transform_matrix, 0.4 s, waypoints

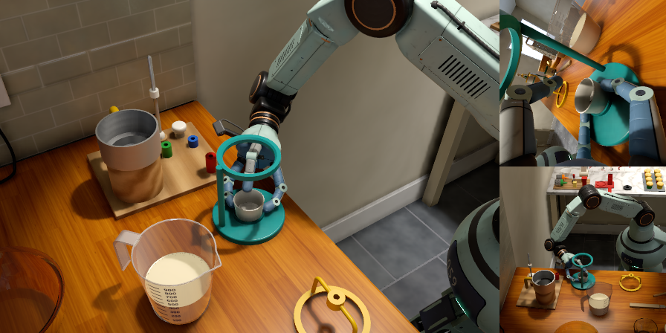R 453 -108 47, 25 93 -27, -8 -25 -96, 63, tips 0 -42 146, 31 21 145, -31 22 145. Base. Camera 502 537 713, -6 -74 -67, -100 7 0
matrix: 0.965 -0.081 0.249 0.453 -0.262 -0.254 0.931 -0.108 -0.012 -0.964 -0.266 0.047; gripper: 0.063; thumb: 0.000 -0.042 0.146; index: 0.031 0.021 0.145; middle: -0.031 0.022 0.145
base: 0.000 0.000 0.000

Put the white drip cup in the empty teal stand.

matrix: 0.965 -0.083 0.250 0.436 -0.263 -0.256 0.930 -0.176 -0.014 -0.963 -0.268 0.049; gripper: 0.062; index: 0.027 0.027 0.145; middle: -0.028 0.025 0.146
